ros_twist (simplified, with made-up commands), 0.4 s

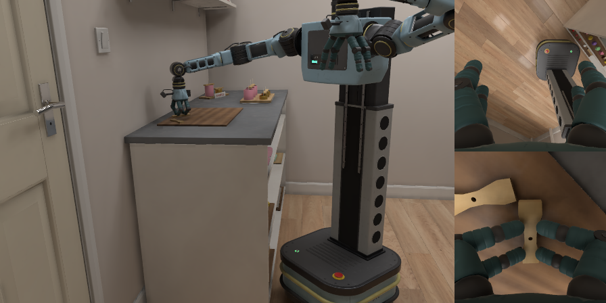R 439 -601 839, 0 -1 -100, -10 -100 1, 11, tips 19 -13 109, 19 14 109, -19 14 109, -19 -13 109. L 349 289 1095, 0 0 -100, 0 -100 0, 112, tips 19 66 131, 19 -66 131, -19 -66 131, -19 66 131. Base. Camera 1226 1047 1171, -51 -81 -27, -84 54 -4

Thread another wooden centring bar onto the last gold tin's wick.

right_twist: {linear: {x: 0.007, y: 0.123, z: 0.001}, angular: {x: -0.01, y: 0.00, z: 0.74}}
right_gripper: {position: 0.000}
right_thumb: {thumb_x: 0.000, thumb_y: -0.005, thumb_z: 0.003}
right_index: {index_x: 0.000, index_y: 0.000, index_z: 0.002}
right_middle: {middle_x: 0.000, middle_y: 0.000, middle_z: 0.000}
right_ring: {ring_x: 0.000, ring_y: 0.000, ring_z: 0.002}
left_twist: {linear: {x: 0.000, y: 0.000, z: 0.000}, angular: {x: 0.00, y: 0.00, z: 0.00}}
left_gripper: {position: 0.112}
left_thumb: {thumb_x: 0.000, thumb_y: 0.000, thumb_z: 0.000}
left_index: {index_x: 0.000, index_y: 0.000, index_z: 0.000}
left_middle: {middle_x: 0.000, middle_y: 0.000, middle_z: 0.000}
left_ring: {ring_x: 0.000, ring_y: 0.000, ring_z: 0.000}
cmd_vel: {linear: {x: 0.000, y: 0.000}, angular: {z: 0.000}}
